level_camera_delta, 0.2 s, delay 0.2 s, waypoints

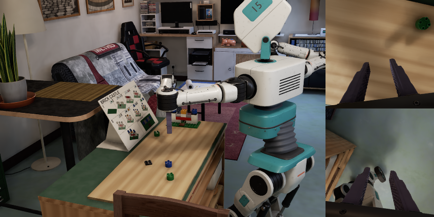R 620 609 2039, 0 100 0, 100 0 1, 44. L 4 701 1677, 0 100 1, 2 -1 100, 44. Base. Camera 803, -1 33 94, 100 4 0

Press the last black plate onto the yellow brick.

R500499500500499500500 L446524402499484500500 B500500500
